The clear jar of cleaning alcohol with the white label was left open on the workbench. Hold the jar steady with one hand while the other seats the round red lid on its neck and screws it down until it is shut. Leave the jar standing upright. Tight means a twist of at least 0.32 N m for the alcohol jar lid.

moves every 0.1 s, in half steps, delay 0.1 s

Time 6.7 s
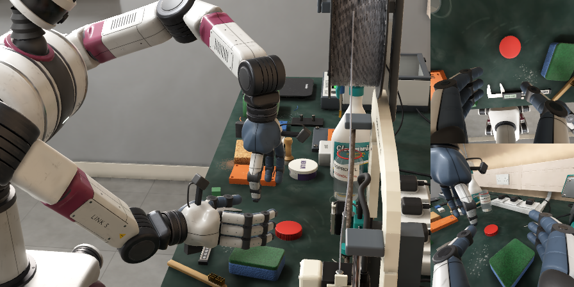C524 R512658518586514550550500414093t500443645i523555647m500555647r477555647e424590454 L521662552499600500467500406068t500543645i523458647m500458647r477458647e480589620

L553546465
L542558473t500501500
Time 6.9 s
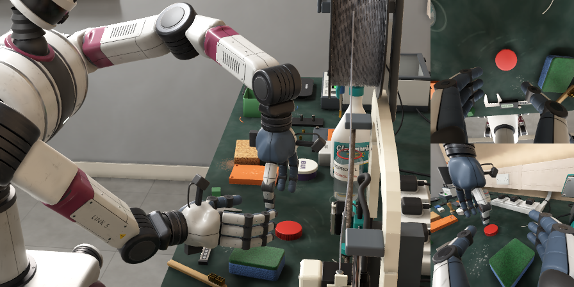C524 R512658518586514550550500414093t500443645i523555647m500555647r477555647e424590454 L528666548499600500467500406069t500544645i523458647m500458647r477458647e480596612

L525560484
L514556490
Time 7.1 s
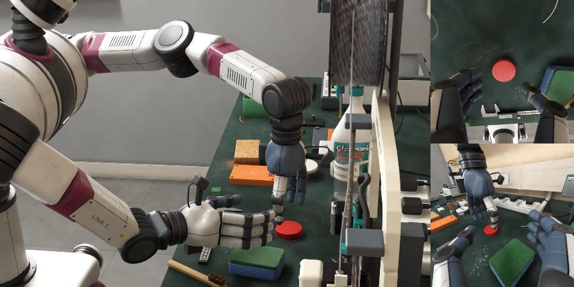C524 R512658518586514550550500414093t500443645i523555647m500555647r477555647e424590454 L532674545499600500466500406069t500544645i523457647m500457647r477457647e478607603

L507546495e499540492
L502540498t500497500i500503500m500503500r500503500e502534498
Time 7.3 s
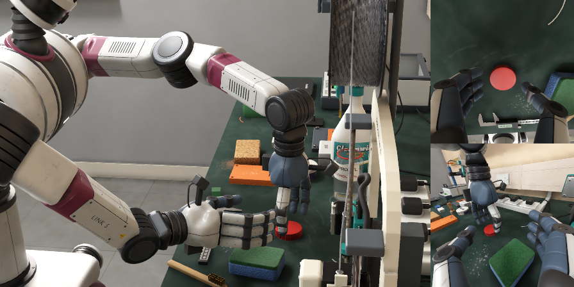C524 R512658518586514550550500414093t500443645i523555647m500555647r477555647e424590454 L532678545499600500466500406069t500544645i523457647m500457647r477457647e478609602

L502528500t500488500i500512500m500512500r500512500e502522502
L500516500t500493500i500503500m500503500r500503500
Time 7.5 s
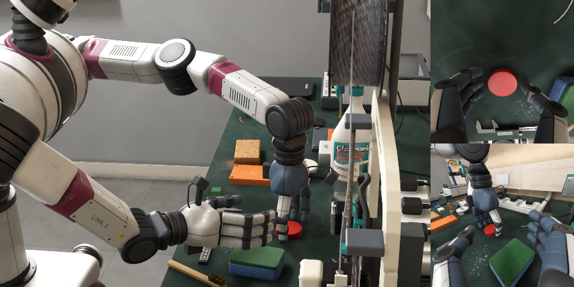C524 R512658518586514550550500414093t500443645i523555647m500555647r477555647e424590454 L533682545500600500466500406067t500543645i523459647m500459647r477459647e478613602

Lt500498500i500501500m500501500r500501500
Lt500495500i500505500m500505500r500505500
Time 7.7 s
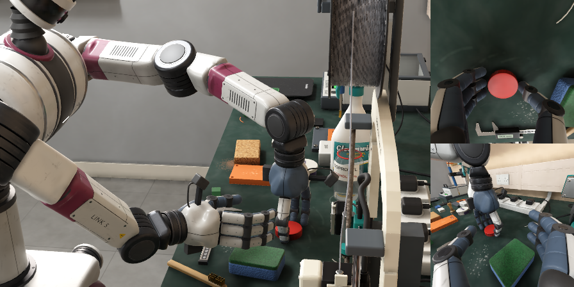C524 R512658518586513550550500414093t500443645i523555647m500555647r477555647e424590454 L532682545500600500466500406057t500537645i523463647m500463647r477463647e478614602

Li500505500m500505500r500505500
hold
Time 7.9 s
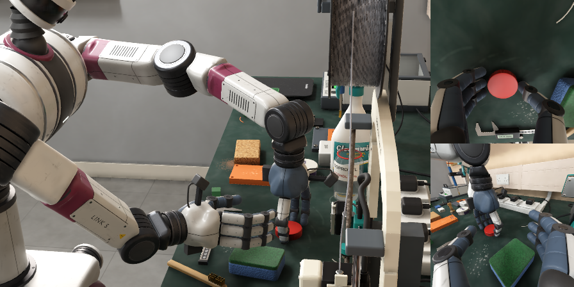C524 R512658518586514550550500414093t500443645i523555647m500555647r477555647e424590454 L533682545500600500467501406055t500537645i523464647m500464647r477465647e478614602

Lt500493499i500504500m500504500r500504500
Lt500483496i500508499m500509499r500508499
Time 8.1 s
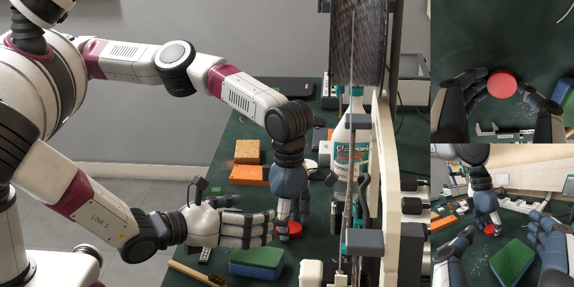C524 R512658518586514550550500414093t500443645i523555647m500555647r477555647e424590454 L532682545500600500467500406052t500535645i523466647m500466647r477467647e478614602

L500504498t500474492i500513497m500515497r500513497
L500502498t500473491i500513497m500518496r500513497
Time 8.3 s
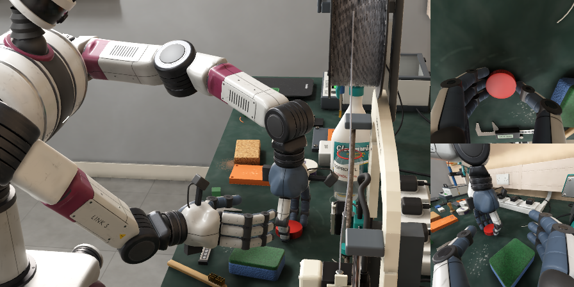C524 R512658518586514550550500414093t500443645i523555647m500555647r477555647e424590454 L532682545500600500467500406048t500531644i523471646m500465647r477471646e478614602

Lt500473490i500512497m500524495r500513497
Lr500513497
hold
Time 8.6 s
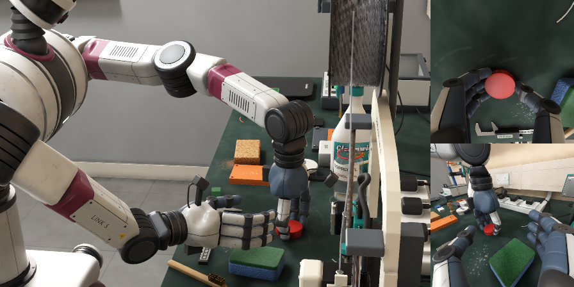C524 R512658518586514550550500414093t500443645i523555647m500555647r477555647e424590454 L532682545500600500467500406047t500529644i523474645m500465646r477473646e478614601

hold
L500494500
L500486500498500500500
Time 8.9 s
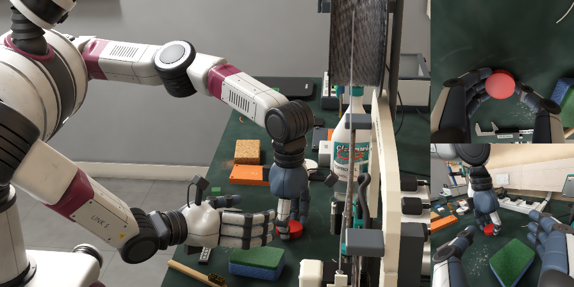C524 R512658518586514550550500414093t500443645i523555647m500555647r477555647e424590454 L532682545500600500467500406047t500529644i523474645m500465646r477474646e478614601

R503500507 L502472502
R507500516 L500460502498498500500
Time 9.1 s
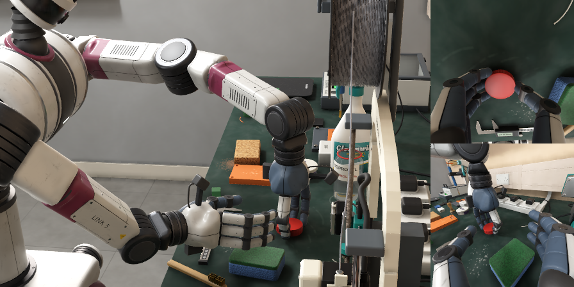C524 R512658518586514550550500414093t500443645i523555647m500555647r477555647e424590454 L533680545500600500467500406047t500529644i523474645m500465647r477474646e478613602

R517504530 L501444504500494502500
R525506541 L502432511500492502500
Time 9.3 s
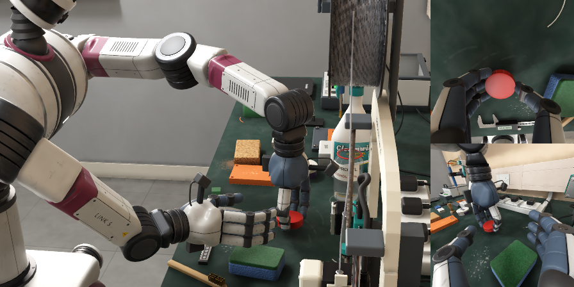C524 R513658520586514550550500414093t500443645i523555647m500555647r477555647e426590455 L533675545500600499468499405047t500529644i523474645m500465647r477474646e479610603

R534506557 L505422517500490500500
R540506570 L507418526500488500500
